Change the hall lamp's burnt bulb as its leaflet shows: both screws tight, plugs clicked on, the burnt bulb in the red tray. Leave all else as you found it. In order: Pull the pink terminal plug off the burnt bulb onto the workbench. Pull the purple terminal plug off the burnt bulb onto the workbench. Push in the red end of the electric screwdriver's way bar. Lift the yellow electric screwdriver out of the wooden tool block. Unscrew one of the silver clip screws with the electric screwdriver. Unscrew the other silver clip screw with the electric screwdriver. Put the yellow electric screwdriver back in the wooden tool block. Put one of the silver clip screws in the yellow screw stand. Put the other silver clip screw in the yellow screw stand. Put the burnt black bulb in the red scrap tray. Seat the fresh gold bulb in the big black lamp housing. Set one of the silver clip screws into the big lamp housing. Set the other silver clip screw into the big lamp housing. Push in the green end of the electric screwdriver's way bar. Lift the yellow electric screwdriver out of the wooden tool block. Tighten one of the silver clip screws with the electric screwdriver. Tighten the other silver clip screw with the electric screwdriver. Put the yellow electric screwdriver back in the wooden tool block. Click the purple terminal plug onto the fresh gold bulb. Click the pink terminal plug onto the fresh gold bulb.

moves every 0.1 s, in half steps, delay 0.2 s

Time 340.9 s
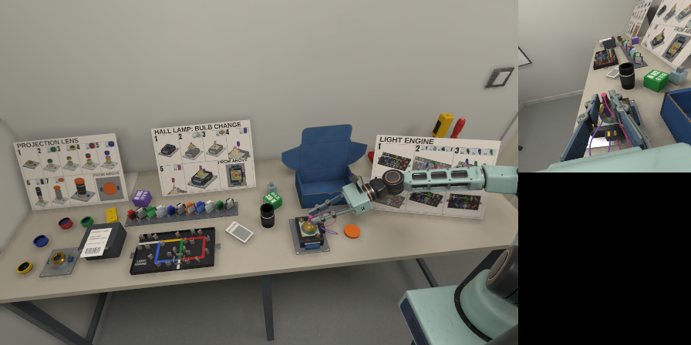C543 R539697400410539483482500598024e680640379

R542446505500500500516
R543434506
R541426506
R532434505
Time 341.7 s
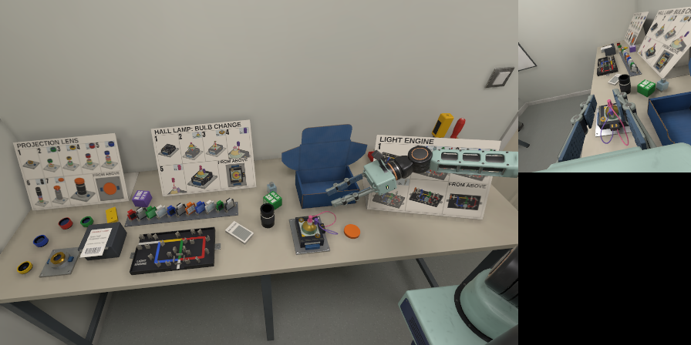C543 R554674403410540484482501598040e691625368

hold
hold
hold
hold
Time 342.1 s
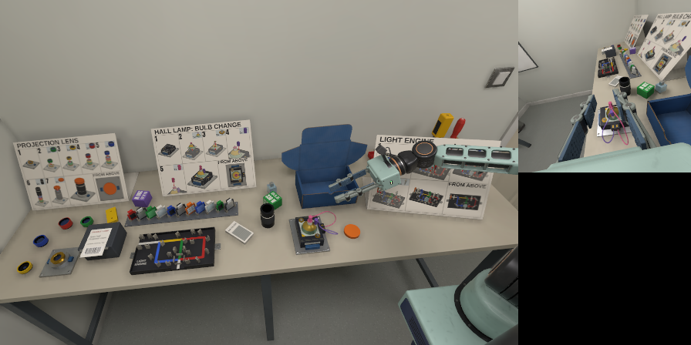C543 R555670403410540483482501598040e691623367

hold
hold
hold
hold
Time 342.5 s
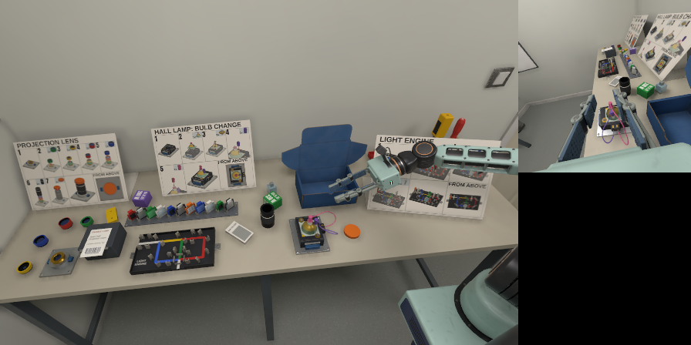C543 R555670403410539483482501598040e691623367

hold
hold
hold
hold
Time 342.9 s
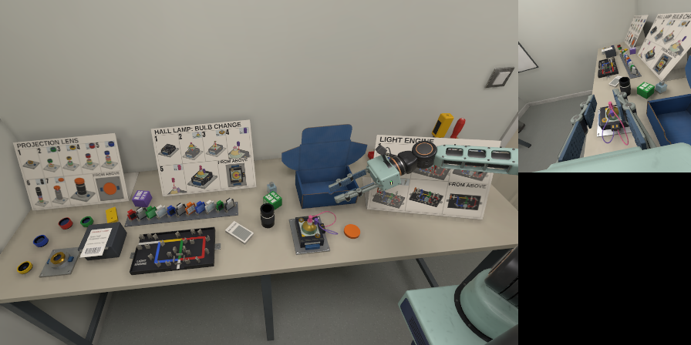C543 R555670403410539483482501598040e691624367

done
